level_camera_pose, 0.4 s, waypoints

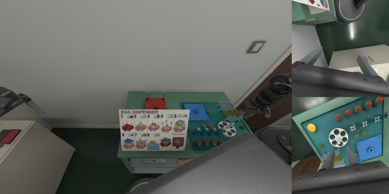R 609 575 373, -5 100 3, -99 -6 12, 36. L -403 314 166, 0 100 0, -39 0 -92, 110. Base. Camera 775, 0 73 69, 100 0 0
R652644343495600503401494512036 L399579292500600500461500408110 B500500500

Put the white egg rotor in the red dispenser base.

R653650345500600500400500503036
